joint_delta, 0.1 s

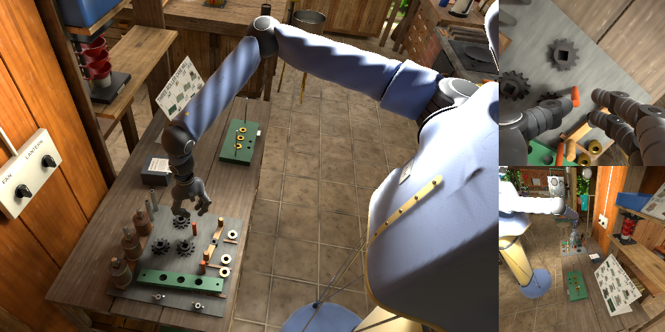R joints 93 19 -115 96 -69 3 -60, 733 -44 142, -6 -5 -100, -69 -72 8, 22, tips 0 -23 177, 15 21 178, -15 21 178. Torso joints 905. Base. Camera 396 561 1116, 16 -67 -73, -95 -31 7

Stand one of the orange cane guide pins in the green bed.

R496486497495507501509499t500500499i500500500m500501500 T496 B500500500
